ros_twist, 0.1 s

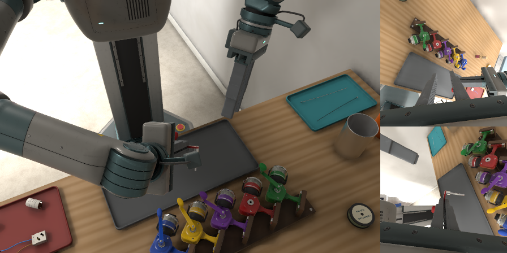R 562 61 181, -54 45 -71, 70 -23 -68, 3. L 547 173 264, 35 -30 -89, 66 -59 47, 36. Camera 985 -37 825, -58 16 -80, 26 97 0

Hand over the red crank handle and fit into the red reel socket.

right_twist: {linear: {x: 0.010, y: -0.005, z: 0.012}, angular: {x: 0.04, y: 0.65, z: -0.32}}
right_gripper: {position: 0.000}
left_twist: {linear: {x: 0.015, y: -0.020, z: -0.037}, angular: {x: -0.03, y: 0.00, z: 0.00}}
left_gripper: {position: 0.036}
